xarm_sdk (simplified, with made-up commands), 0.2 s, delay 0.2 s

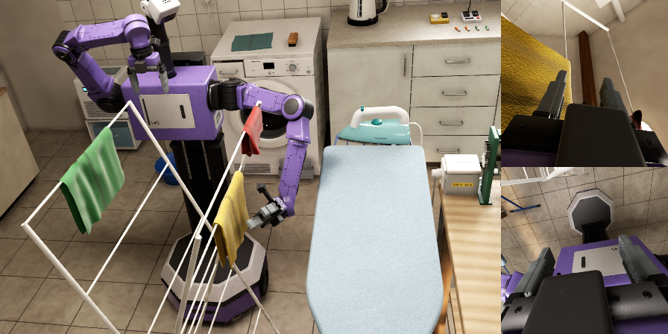R 283 30 1279, 0 0 -100, 0 -100 0, 94. L 594 416 990, 85 -23 47, -18 71 68, 50. Camera 1804 747 2028, -80 -22 -56, -18 98 -12
right.set_servo_cartesian([283.5, 30.1, 1279.3, -179.9, -0.1, 0.0])
right.set_gripper_position(850)
left.set_servo_cartesian([593.8, 416.2, 990.4, 55.2, 34.6, 53.2])
left.set_gripper_position(452)

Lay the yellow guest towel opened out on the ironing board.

right.set_servo_cartesian([283.6, 30.5, 1279.3, -179.9, -0.1, 0.0])
left.set_servo_cartesian([528.4, 389.3, 885.1, 59.6, 32.4, 43.1])
